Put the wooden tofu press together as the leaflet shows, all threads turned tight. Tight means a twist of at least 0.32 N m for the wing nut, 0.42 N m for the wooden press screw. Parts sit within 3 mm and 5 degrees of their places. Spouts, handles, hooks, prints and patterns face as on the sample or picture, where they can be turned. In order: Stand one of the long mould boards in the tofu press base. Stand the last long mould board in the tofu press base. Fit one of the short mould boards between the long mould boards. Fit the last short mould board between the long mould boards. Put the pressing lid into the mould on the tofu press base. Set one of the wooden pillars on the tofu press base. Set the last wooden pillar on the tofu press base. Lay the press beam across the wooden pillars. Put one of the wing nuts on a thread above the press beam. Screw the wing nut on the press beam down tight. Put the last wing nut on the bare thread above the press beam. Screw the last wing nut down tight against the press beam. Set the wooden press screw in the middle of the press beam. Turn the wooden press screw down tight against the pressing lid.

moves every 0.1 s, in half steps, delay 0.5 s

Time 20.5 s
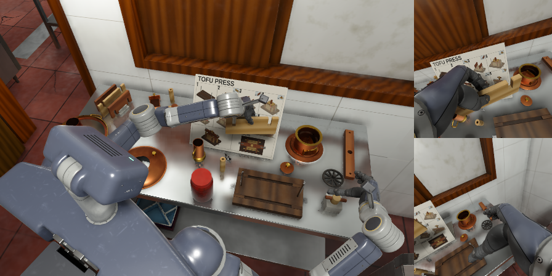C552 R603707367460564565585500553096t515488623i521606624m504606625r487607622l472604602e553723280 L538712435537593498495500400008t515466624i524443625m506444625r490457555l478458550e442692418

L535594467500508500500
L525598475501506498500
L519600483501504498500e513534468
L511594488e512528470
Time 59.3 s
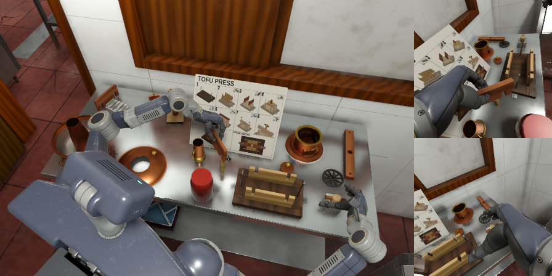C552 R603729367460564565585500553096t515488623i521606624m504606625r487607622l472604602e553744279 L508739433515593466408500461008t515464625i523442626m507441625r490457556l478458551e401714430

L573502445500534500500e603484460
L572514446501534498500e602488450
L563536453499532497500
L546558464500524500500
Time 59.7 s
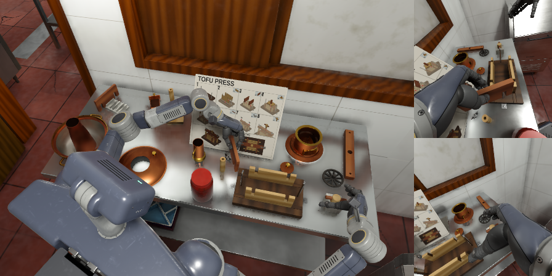C552 R603729367460564565585500553096t515488623i521606624m504606625r487607622l472604602e553744279 L523737423506593463401500485008t515464625i523442626m506441625r490457556l478458551e417713428

L526562478500514500500
L508548491
L498528499
L496510500501500498500
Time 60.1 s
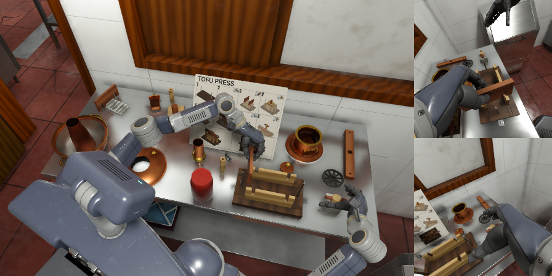C552 R603729367460564565585500553096t515488623i521606624m504606625r487607622l472604602e553744279 L539739411496593463401500512008t515464625i523442626m506441625r490457556l478458551e439710420

L496500500
hold
hold
hold
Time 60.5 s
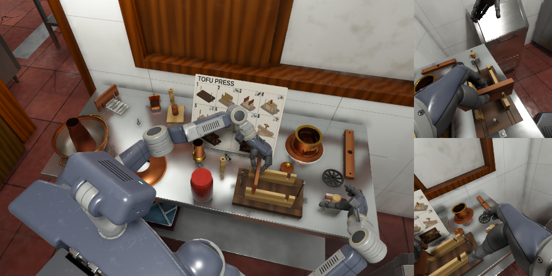C552 R603729367460564565585500553096t515488623i521606624m504606625r487607622l472604602e553744279 L544751407492593463402500521008t514464625i523442626m506441625r490457556l478458551e450714412

hold
L493498501
hold
L494498499
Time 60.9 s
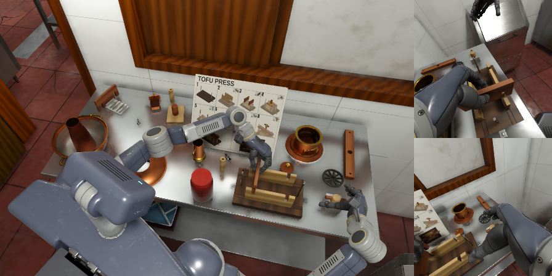C552 R603729367460564565585500553096t515488623i521606624m504606625r487607622l472604602e553744279 L544752407492593463402500521008t514464625i523442626m506441625r490457556l478458551e450715412

hold
hold
L495504497497498498500
L495508497493498496500t500488496i499508497m500505498
L494508499493498496500
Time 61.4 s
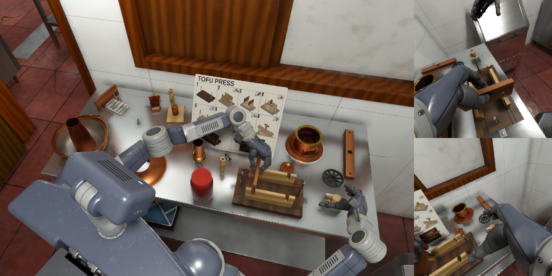C552 R603729367460564565585500553096t515488623i521606624m504606625r487607622l472604602e553744279 L544751407492593463402500521008t514464625i523442626m506441625r490457556l478458551e449715412

L496506500
L497506498
L498508496
L497512498
L496518500
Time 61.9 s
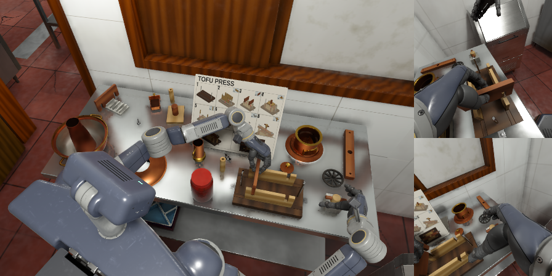C552 R603729367460564565585500553096t515488623i521606624m504606625r487607622l472604602e553744279 L544753407494592461402502520008t514464625i523442626m506441625r490457556l478458551e448717413

L496522500
L496522500t503488496i499506498
L497524498
L497524498
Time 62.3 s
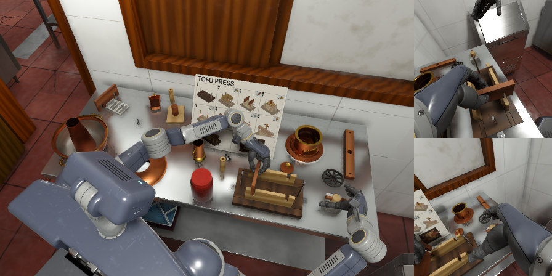C552 R603729367460564565585500553096t515488623i521606624m504606625r487607622l472604602e553744279 L544754407495591460402503520008t513465624i523443625m506441625r490457556l478458551e448718413

L497522498
L497516498
L495510497
hold
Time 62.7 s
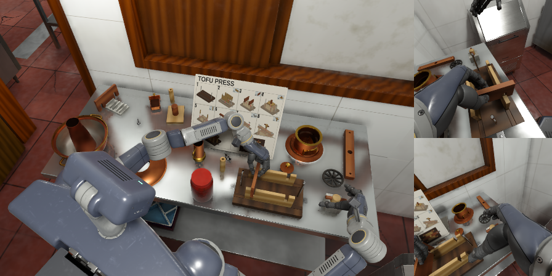C552 R603729367460564565585500553096t515488623i521606624m504606625r487607622l472604602e553744279 L544759407495591460402503520008t513465624i523443625m506441625r490457556l478458551e448721413

hold
hold
L496494502e506486501
L496484502
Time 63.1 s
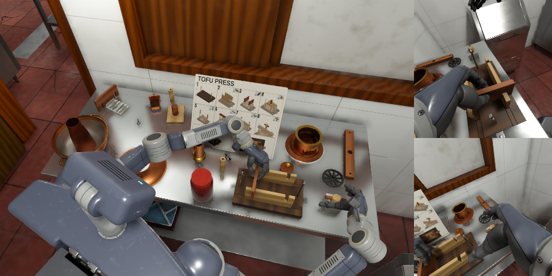C552 R603729367460564565585500553096t515488623i521606624m504606625r487607622l472604602e553744279 L544764407495591460402503520008t514465624i523442626m506441625r490457556l478458551e448723412

L496472500
L495466497
L494464499
L497466498
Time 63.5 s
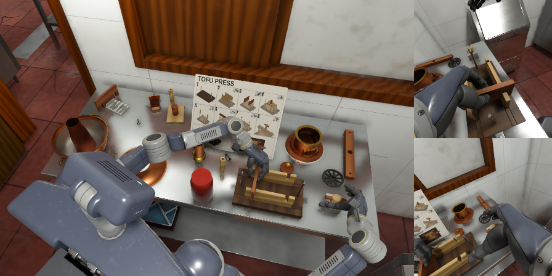C552 R603729366460564565585500553096t515488623i521606624m504606625r487607622l472604602e553744279 L544764406495591460402504520008t515465624i523442626m506441625r490457556l478458551e448724412

L497470498
L497476498
L496486500
hold
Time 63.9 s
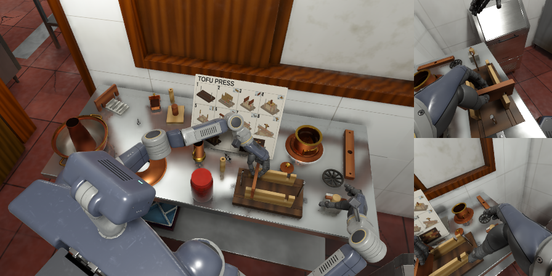C552 R603729367460564565585500553096t515488623i521606624m504606625r487607622l472604602e553744279 L544759407495591460402503520008t514465624i523442626m506441625r490457556l478458551e447720413

hold
L497496498502496501500
L498496496503492502500
L497500498503494502500
